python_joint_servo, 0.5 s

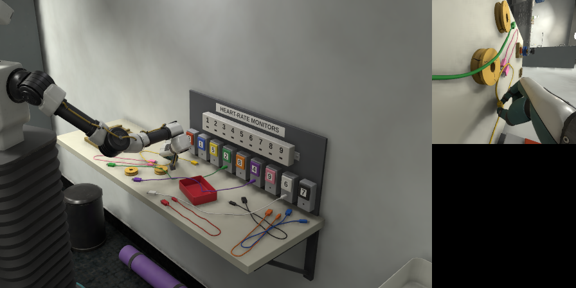R joints 23 40 58 91 -70 -138, 527 -444 880, 71 1 -71, -1 100 0, 0, tips 15 36 124, 17 58 126, 7 45 63, -10 43 56, -22 42 51. Torso joints 445. Base. Camera -1218 -1361 1829, 85 34 -41, 38 -93 1
arm.servo_j([0.402, 0.700, 1.018, 1.580, -1.223, -2.403])
arm.gripper.move(0.000)
arm.move_thumb(0.015, 0.036, 0.124)
arm.move_index(0.017, 0.058, 0.126)
arm.move_middle(0.007, 0.045, 0.063)
arm.move_ring(-0.010, 0.043, 0.056)
arm.move_little(-0.022, 0.042, 0.051)
torso.move(0.445)
base.move(0.000, 0.000, 0.000)

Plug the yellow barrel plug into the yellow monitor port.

arm.servo_j([0.459, 0.679, 0.931, 1.553, -1.266, -2.459])
arm.move_thumb(0.017, 0.050, 0.119)
arm.move_index(0.019, 0.043, 0.119)
arm.move_little(-0.021, 0.041, 0.051)
